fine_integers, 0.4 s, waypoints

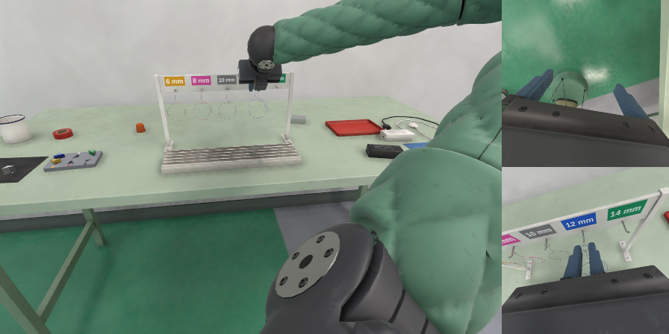R 456 -795 214, 46 -65 -60, -81 -58 0, 13. L 677 -73 162, 0 0 -100, 0 -100 0, 110. Camera 99 -84 408, 39 -76 -51, -89 -46 0
45571,-79519,21444,22216,-11417,11046,1330,67748,-7257,16193,-31400,-4,37,11000

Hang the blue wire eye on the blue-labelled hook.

46386,-80563,20953,22216,-11440,11046,1163,67743,-7318,16193,-31406,-3,19,11000
